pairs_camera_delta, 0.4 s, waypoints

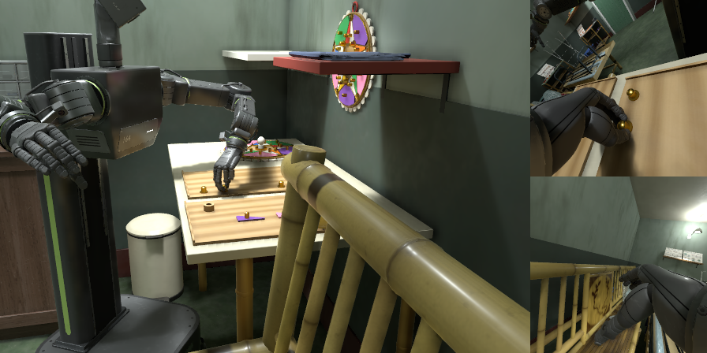R -263 -4 633, 69 72 1, 32 -30 -90, 81, tips 13 -10 103, 18 89 104, 3 90 105, -11 90 102, -24 88 86. L -125 30 1342, -1 96 28, 51 -24 83, 12, tips 13 -24 105, 20 -48 105, 6 -48 105, -8 -34 56, -18 -33 50. Base. Camera 437, 1 -96 -29

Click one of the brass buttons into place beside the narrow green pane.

R: position x=+0 y=+0 z=+0 index index_x=+0 index_y=+0 index_z=+0 middle middle_x=+0 middle_y=+0 middle_z=+0 ring ring_x=+0 ring_y=+0 ring_z=+0 | L: position x=+2 y=-11 z=+0 rotation rx=+0.1 ry=-0.5 rz=-0.1 grip=-12 thumb thumb_x=+1 thumb_y=-5 thumb_z=-1 index index_x=-1 index_y=+2 index_z=-1 middle middle_x=+0 middle_y=+2 middle_z=-1 ring ring_x=+0 ring_y=+0 ring_z=-2 little little_x=+0 little_y=+0 little_z=-1 | base forward=+0 left=+0 turn_left=+0.0
